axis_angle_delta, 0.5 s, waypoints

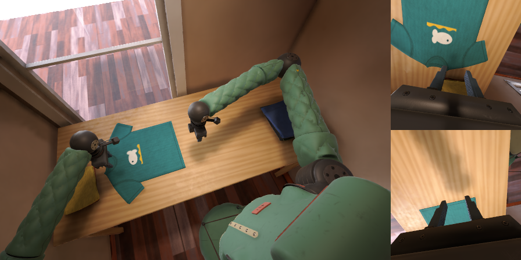R 561 -124 199, 0 0 -100, -90 43 0, 43. L 735 274 211, 0 0 -100, -91 42 0, 43. Base. Camera 274 157 1001, 35 -32 -88, -67 -74 0

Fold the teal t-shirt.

right position: 0.0 0.0 0.0
left position: 0.0 0.0 0.0; rotation: 0.18 0.29 0.94 0.1
base: 0.1 -1.6 3.9
